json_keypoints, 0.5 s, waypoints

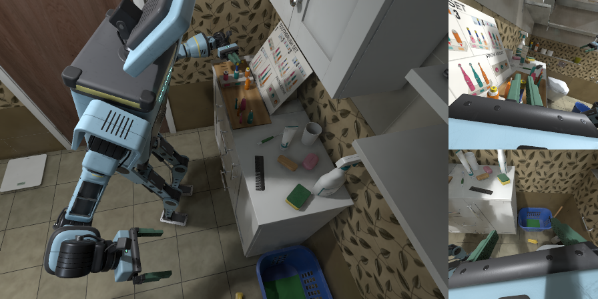R 240 -516 254, 75 26 -61, 47 -86 21, 110. L 354 480 142, 57 -82 -1, -82 -57 0, 13. Base. Camera 416 -622 974, -6 54 -84, 99 13 1
{"right": {"points": [149.7, -546.9, 326.9, 209.5, -460.1, 240.2, 270.0, -571.9, 267.6]}, "left": {"points": [285.8, 578.6, 143.3, 340.8, 470.7, 141.7, 367.7, 489.4, 141.6]}, "base": [0.0, 0.0, 0.000]}

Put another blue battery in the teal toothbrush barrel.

{"right": {"points": [149.9, -546.5, 327.0, 209.7, -459.7, 240.3, 270.2, -571.5, 267.7]}, "left": {"points": [285.9, 578.0, 136.1, 346.1, 473.7, 134.5, 362.5, 485.1, 134.4]}, "base": [0.0, 0.1, 0.000]}
